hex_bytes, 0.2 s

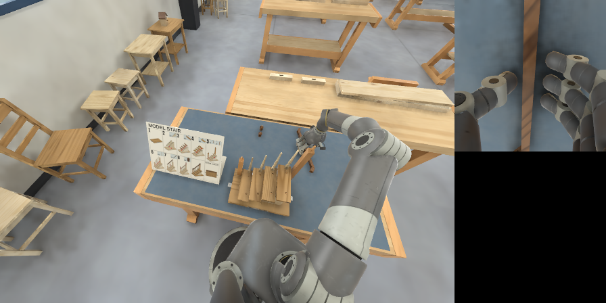R 510 842 560, 0 100 0, -100 0 -5, 32, tips 0 -29 176, 30 27 178, 0 27 178, -30 26 178. Base. Camera 866, 0 84 54, 100 0 0

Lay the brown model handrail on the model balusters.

7FE80080D800800800D1C8008337FF8007D78008007CE8048007C77FE800800800
